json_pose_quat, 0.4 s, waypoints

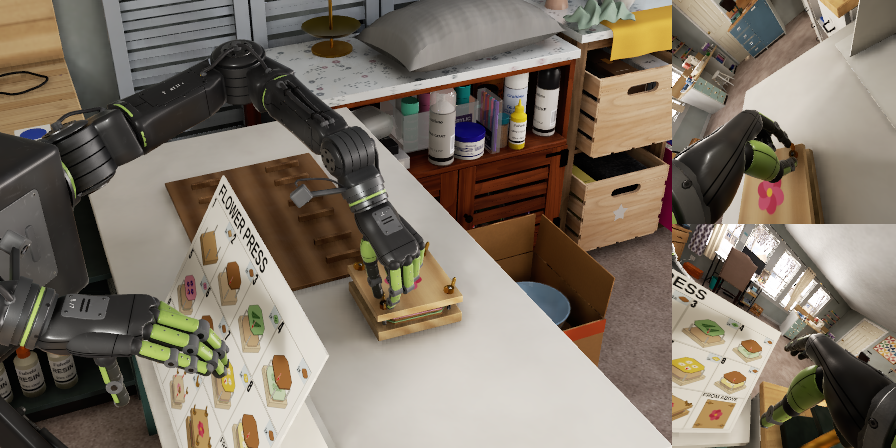R 450 -117 267, 36 21 -91, 78 46 42, 96, tips 15 -12 123, 21 106 124, 4 107 125, -13 107 122, -28 105 102. L 501 326 73, 0 0 -100, -90 44 0, 7, tips 18 -31 125, 21 -61 125, 7 -44 74, -10 -40 66, -21 -39 59. Base. Camera 918 -630 870, -39 75 -54, 90 44 -4
{"right": {"position": [0.450, -0.117, 0.267], "rotation": [0.108, 0.484, 0.848, 0.188], "gripper": 0.096, "thumb": [0.015, -0.012, 0.123], "index": [0.021, 0.106, 0.124], "middle": [0.004, 0.107, 0.125], "ring": [-0.013, 0.107, 0.122], "little": [-0.028, 0.105, 0.102]}, "left": {"position": [0.501, 0.326, 0.073], "rotation": [0.001, -0.528, 0.849, 0.001], "gripper": 0.007, "thumb": [0.018, -0.031, 0.125], "index": [0.021, -0.061, 0.125], "middle": [0.007, -0.044, 0.074], "ring": [-0.010, -0.040, 0.066], "little": [-0.021, -0.039, 0.059]}, "base": [0.000, 0.000, 0.000]}

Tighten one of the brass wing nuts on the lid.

{"right": {"thumb": [0.014, -0.012, 0.123], "middle": [0.004, 0.106, 0.125], "little": [-0.029, 0.105, 0.102]}, "left": {"position": [0.501, 0.326, 0.072], "rotation": [0.001, -0.506, 0.862, 0.000], "gripper": 0.000, "thumb": [0.012, -0.039, 0.123], "index": [0.021, -0.058, 0.126], "ring": [-0.010, -0.040, 0.065], "little": [-0.021, -0.039, 0.060]}}
